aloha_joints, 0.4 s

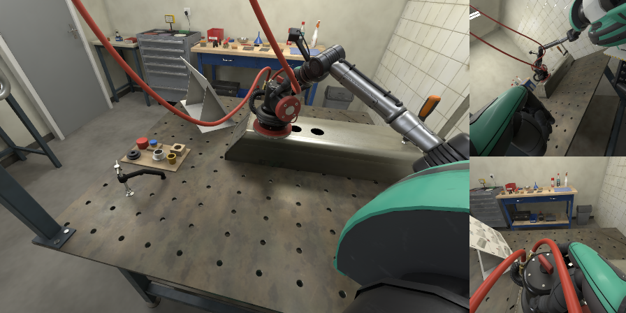R joints 29 70 -9 89 50 -60 79, 579 -534 298, 56 30 -77, 49 -87 2, 77, tips 19 4 124, 21 96 124, 3 97 125, -13 94 122, -27 88 110. L joints 114 97 -101 105 -31 82 105, 346 319 338, 6 -42 -91, -9 90 -42, 0, tips 21 -44 80, 17 -47 124, 6 -44 75, -10 -40 66, -22 -38 60. Torso joints 346. Base. Head -32 38. Camera 88 -45 564, 65 -42 -64, -53 -85 2
[1.986, 1.689, -1.771, 1.835, -0.534, 1.430, 1.839, 0.00, 0.021, -0.044, 0.080, 0.017, -0.047, 0.124, 0.006, -0.044, 0.075, -0.010, -0.040, 0.066, -0.022, -0.038, 0.060, 0.514, 1.230, -0.163, 1.559, 0.876, -1.043, 1.381, 0.80, 0.019, 0.004, 0.124, 0.021, 0.096, 0.124, 0.003, 0.097, 0.125, -0.013, 0.094, 0.122, -0.027, 0.088, 0.110, 0.346, 0.000, 0.000, 0.000, -0.560, 0.662]

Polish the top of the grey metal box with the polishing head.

[1.985, 1.687, -1.771, 1.833, -0.533, 1.429, 1.839, 0.00, 0.021, -0.044, 0.080, 0.017, -0.048, 0.125, 0.006, -0.044, 0.074, -0.010, -0.040, 0.066, -0.022, -0.039, 0.060, 0.598, 1.168, -0.213, 1.527, 0.863, -1.072, 1.344, 0.65, 0.020, 0.065, 0.104, 0.021, 0.065, 0.124, 0.004, 0.072, 0.123, -0.012, 0.087, 0.122, -0.027, 0.088, 0.109, 0.346, 0.000, 0.000, 0.000, -0.559, 0.662]
